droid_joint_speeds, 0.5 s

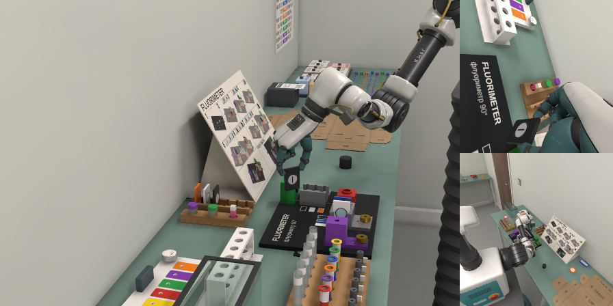R joints 26 23 88 -7 -94 27, 491 -464 120, -22 -12 -97, 75 -65 -9, 22, tips 15 21 124, 15 71 125, 7 45 62, -10 42 56, -22 41 51. Torso joints 428. Base. Camera 1820 38 670, -84 -42 -34, -44 90 -3

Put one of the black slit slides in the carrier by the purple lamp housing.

[0.13, -0.41, -0.08, -0.60, -0.40, 0.52, 0.92, 0.000, 0.000, 0.000, 0.000, 0.000, 0.000, 0.000, 0.000, 0.000, 0.000, 0.000, 0.000, 0.000, 0.000, 0.000, 0.000, 0.000, 0.000, 0.000]
